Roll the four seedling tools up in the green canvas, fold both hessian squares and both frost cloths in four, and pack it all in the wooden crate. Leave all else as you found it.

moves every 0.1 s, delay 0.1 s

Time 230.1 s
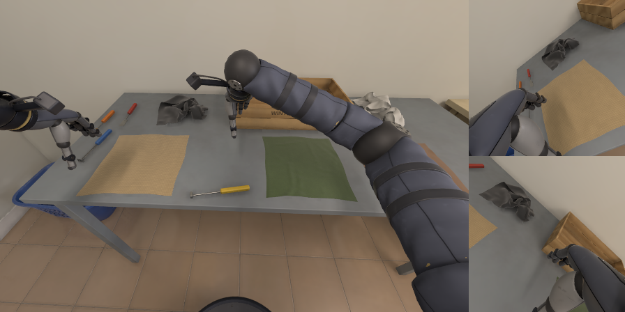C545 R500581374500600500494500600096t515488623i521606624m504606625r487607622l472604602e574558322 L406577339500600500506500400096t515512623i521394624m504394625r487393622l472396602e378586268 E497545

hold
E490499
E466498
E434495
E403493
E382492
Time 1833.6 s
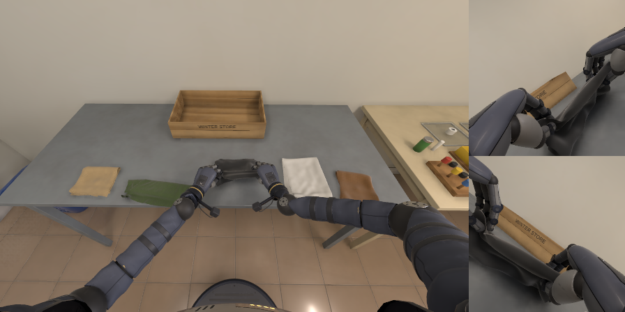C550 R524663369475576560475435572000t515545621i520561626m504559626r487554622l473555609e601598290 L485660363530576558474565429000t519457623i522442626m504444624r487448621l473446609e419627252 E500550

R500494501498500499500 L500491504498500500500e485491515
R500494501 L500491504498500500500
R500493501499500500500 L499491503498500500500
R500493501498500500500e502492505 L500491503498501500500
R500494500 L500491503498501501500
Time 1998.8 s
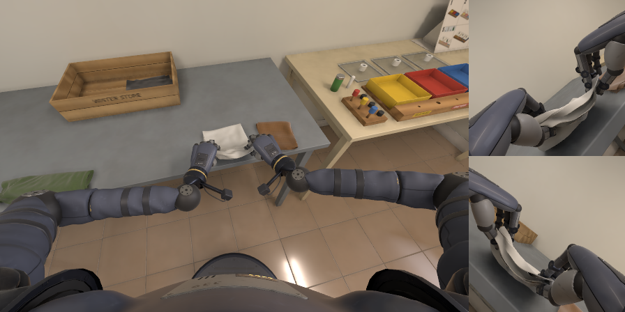C555 R515631356462573557459432561002t516534626i524551626m503552626r487548622l472549609e614584290 L485631351515573567485568429000t515462625i520446626m503448626r487452622l472451609e396597286 E500555

R498489507498500499500 L498488507498500500500
R497482511498499498500 L497482510497500501500
R497479514497499498500 L496480512496500501500
R497477516497500498500 L496477514496500501500e496483511
R496476516497500498500 L496476515497500501500e497482512
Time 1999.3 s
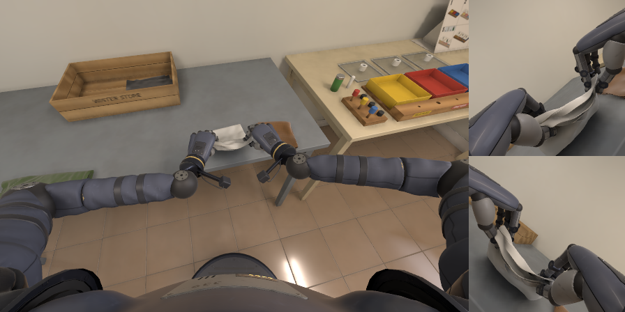C555 R513623362464576554457435563002t516534626i524551626m503552626r487548622l472549609e614578294 L483623356514577563484564425000t515462625i520446626m503448626r487452622l472451609e394593288 E500555

R496475516497500498500 L496475515497500501500e497482511
R497475517497501498500 L496475515496500501500e497482510
R496475518497501498500 L495475517496500501500e497481510
R495474519497501498500 L494475519497500501500e497480510
R494474521496502498500 L494474521497501501500e497478510
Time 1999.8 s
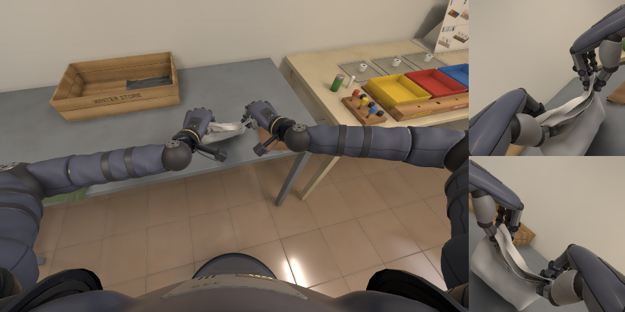C555 R511608372467581549456441568002t516534626i524550626m503552626r487548622l472549609e610562304 L481608366512581557482558421000t515462625i520446626m503448626r487452622l472451609e392580296 E500555

R494473522496502498500 L494473521496501501500
R496473519497502497500e488468512 L495472518496500501500
R498472514498503497500e490467509 L498472514497501500500e501488506
R500471508498504498500e493470504 L500471509498501500500e500483507
R502471503498504499500e497473500 L502472504498502500500e500478508
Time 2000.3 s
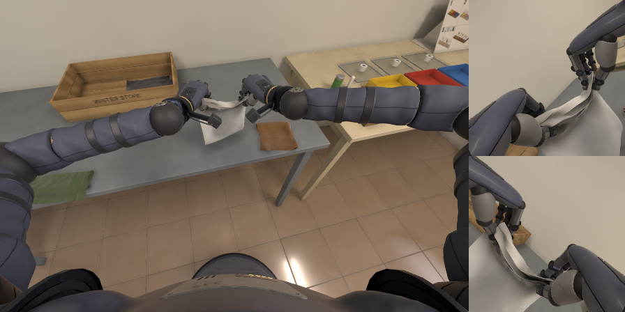C555 R509594381473585546457447573002t516534626i524550626m503552626r487548622l472549609e605548309 L479595375512585552481553418000t515462625i520446626m503448626r487452622l472451609e392572299 E500555

R504471499499504499500e499474498 L503471501498502500500e499480506
R505471496499504499500 L504470500499503500500e501483505
R506470494499505499500 L506469500499504501500e500482505
R507470492499506499500 L507470499499505501500e501481505
R508472490499506499500 L507472498499505500500
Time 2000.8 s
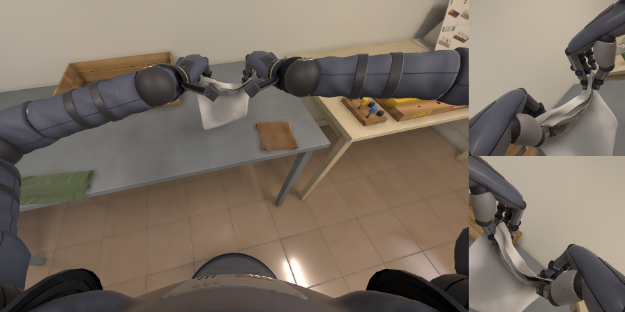C555 R512576379478586546463449578002t516534626i524550626m503552626r487548622l472549609e605531307 L482576375515586548474551418000t516462625i520446626m503448626r487452622l472451609e393559304 E500555

R507475488499505500500 L506475497499505500500
R506480489500504500500 L505480497500504500500
R505486492500503500500 L504486497500503500500
R503493496499502500500 L502492499
L500498500
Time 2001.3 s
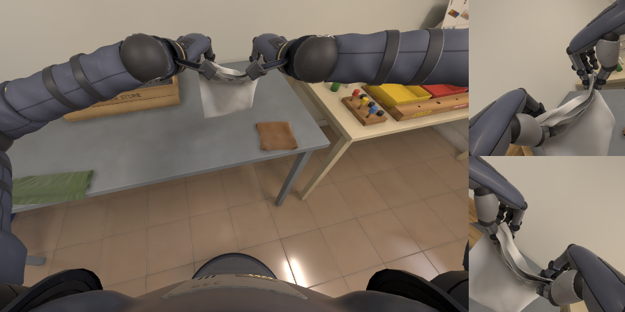C555 R515567374481586547469450581002t516534626i524550626m503552626r487548622l472549609e607526304 L485567374518587547469550419000t516462625i520446626m503448626r487452622l472451609e393554305 E500555

hold
R500500500
hold
hold
hold
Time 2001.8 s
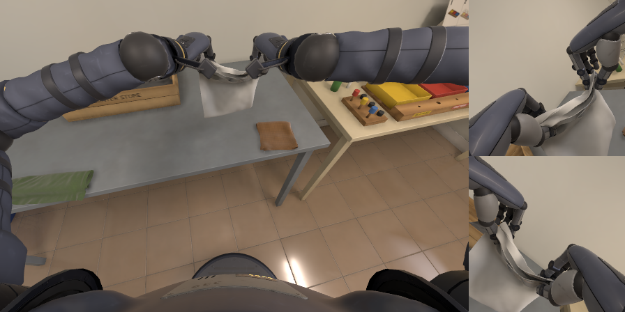C555 R515567374482587546469450581002t516534626i524550626m503552626r487548622l472549609e607525304 L485567374518587546469550419000t516462625i520446626m503448626r487452622l472451609e393554305 E500555

hold
hold
hold
hold
B500500502
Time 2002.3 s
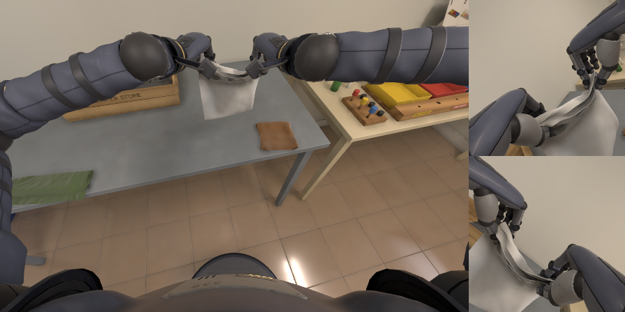C555 R515567374482587546469450581002t516534626i524550626m503552626r487548622l472549609e607525304 L484567374518587546469550419000t516462625i520446626m503448626r487452622l472451609e393554305 E500555

B501500507
B502500513
B503500518
B504500523
R499500500 B504500529
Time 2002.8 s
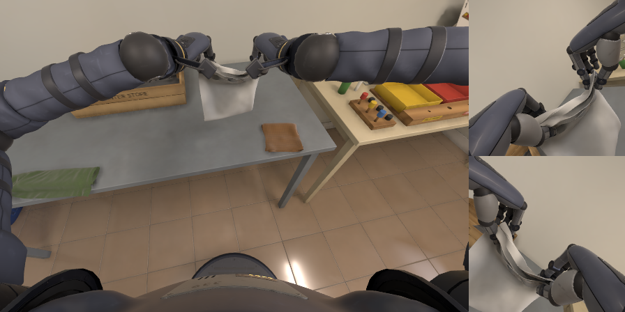C555 R515567374482587546469450581002t516534626i524550626m503552626r487548622l472549609e608525302 L484567374518587547469550419000t516462625i520446626m503448626r487452622l472451609e394554305 E500555

B505500534
L498499499 B506500539
B506500544
R499500500 B507500549
B508500553
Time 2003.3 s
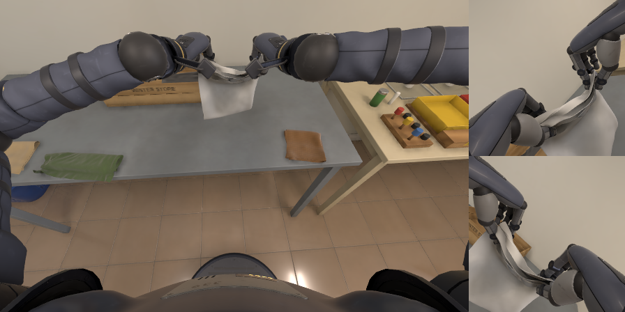C555 R515567374482587546469450581002t516534626i524550626m503552626r487548622l472549609e608525301 L484567374518587546469550419000t516462625i520446626m503448626r487452622l472451609e394554306 E500555

B509500557
R499500500 B509501561
L499500500 B510501564
B510501567
B511501571
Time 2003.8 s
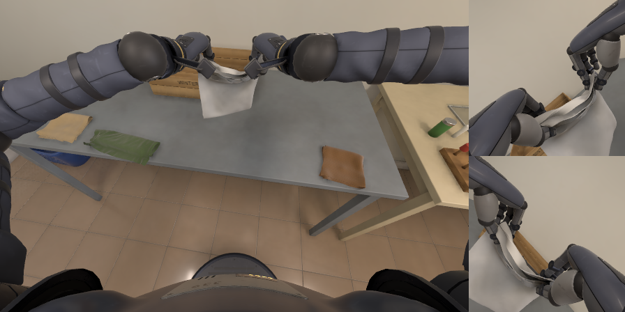C555 R515567374482587546469450581002t516534626i524550626m503552626r487548622l472549609e607525304 L484567374518587546469550419000t516462625i520446626m503448626r487452622l472451609e392554304 E500555

B511501574
B511501576
B512501578
R499499499 B512501580
L499500500500499500500 B512501581
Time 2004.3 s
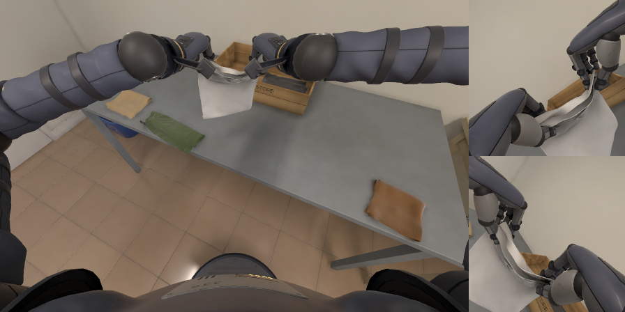C555 R515567374482587546469450581002t517534626i524550626m503552626r487548622l472549609e609525300 L484567374518587546469550419000t516462625i520446626m503448626r487452622l472451609e395554307 E500555

B512501583
B513501583
B513501584
B513501584
B512501583
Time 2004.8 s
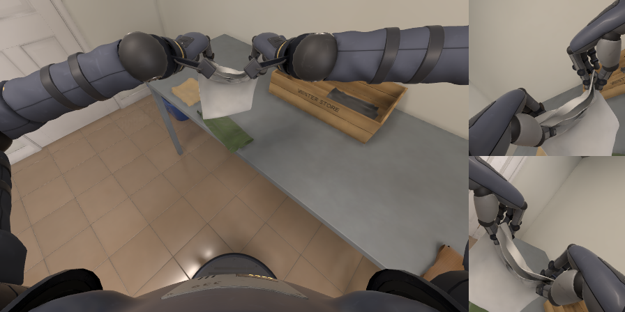C555 R514567374482587546469450581002t517534626i524550626m503552626r487548622l472549609e609525300 L484567374518587547470550419000t516462625i520446626m503448626r487452622l472451609e395554307 E500555

B512501582
B512501582
B512501580
B512501578
B512501576
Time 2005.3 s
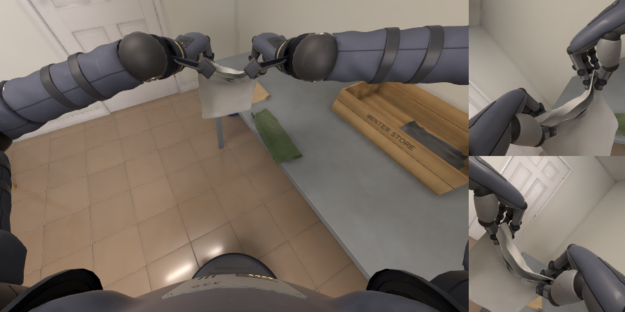C555 R514567374482587546469450581002t517534626i524550626m503552626r487548621l472549609e607525304 L484567374518587547470550419000t516462625i520446626m503448626r487452622l472451609e393554304 E500555

B511501573
B510501570
B510501568
R501499499 B510501564
B509501560
